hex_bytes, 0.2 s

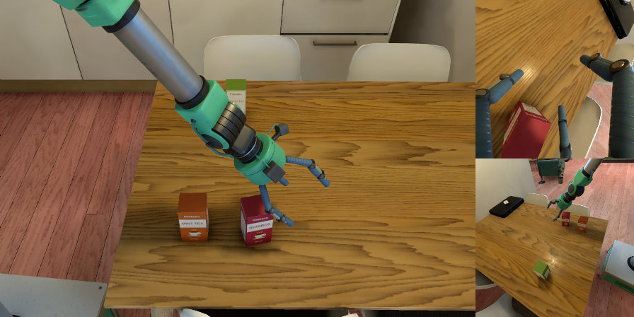R 158 772 641, 63 77 1, 77 -63 1, 128. Camera 1640, 0 71 71, 100 -1 0

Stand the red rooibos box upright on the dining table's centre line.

7DC7737988018367BE000
